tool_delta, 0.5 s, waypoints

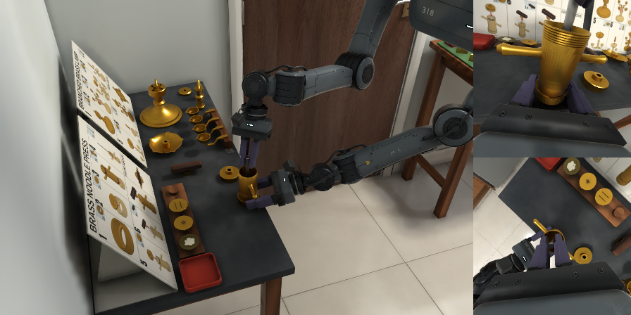R 13 806 938, -13 92 -36, -94 0 33, 15. L 17 932 937, -96 26 -7, -8 0 100, 59. Base. Camera 1750, -1 64 76, 100 2 0

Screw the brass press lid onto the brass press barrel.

R500500486500500500555 L502500500500500500490
